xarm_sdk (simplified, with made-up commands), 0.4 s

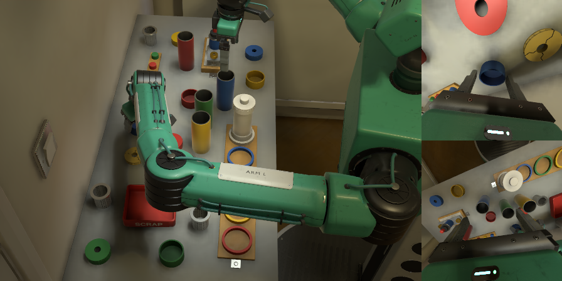R 464 -191 243, 0 0 -100, 0 100 0, 110. L 697 -75 32, 28 -20 -94, 57 82 0, 68. Camera 267 815 1085, 15 -63 -76, -97 -24 1
right.set_servo_cartesian([463.7, -190.5, 243.3, 180.0, -0.2, -180.0])
right.set_gripper_position(850)
left.set_servo_cartesian([696.7, -75.3, 31.9, 180.0, 20.1, 145.1])
left.set_gripper_position(522)

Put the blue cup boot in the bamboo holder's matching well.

right.set_servo_cartesian([463.8, -190.4, 243.3, 180.0, -0.1, -180.0])
left.set_servo_cartesian([696.8, -74.9, 31.4, 180.0, 20.2, 145.1])
left.set_gripper_position(410)
